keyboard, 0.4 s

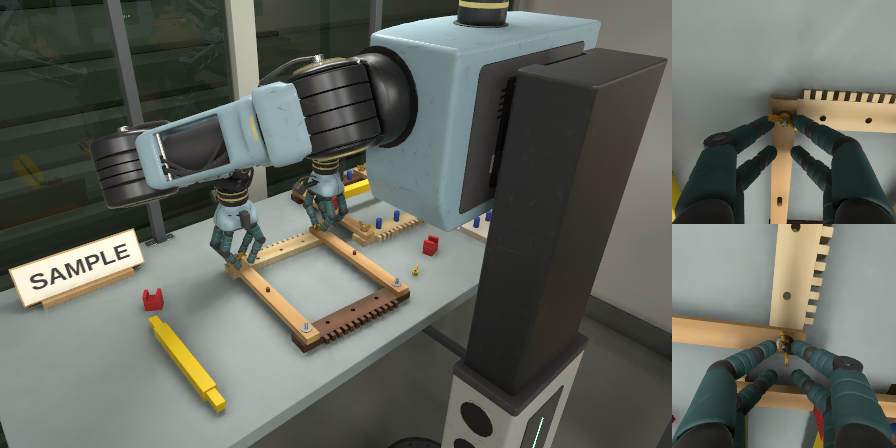R -22 594 1031, -1 100 -1, -70 0 71, 14, tips 19 -15 131, 19 15 131, -19 16 131, -19 -15 131. L -200 589 872, 0 100 0, 77 0 63, 17, tips 20 16 131, 19 -18 132, -19 -15 131, -19 15 131. Base. Camera 641, 0 50 86, 100 -1 0

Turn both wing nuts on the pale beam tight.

R> z2 L> a8 s3 e26 x14 thumb -1 0 0 index 0 1 0
